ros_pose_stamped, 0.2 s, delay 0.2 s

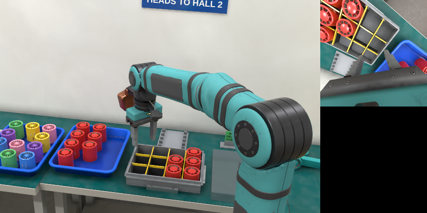R 583 155 115, 0 -1 -100, -45 90 -1, 60. Camera -535 341 806, 87 -18 -45, -18 -98 4
pose: {position: {x: 0.5833, y: 0.1555, z: 0.1152}, orientation: {x: -0.229, y: 0.973, z: -0.003, w: 0.001}}
gripper: {position: 0.0599}

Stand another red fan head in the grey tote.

pose: {position: {x: 0.6408, y: 0.2862, z: 0.1127}, orientation: {x: -0.228, y: 0.974, z: -0.001, w: 0.003}}
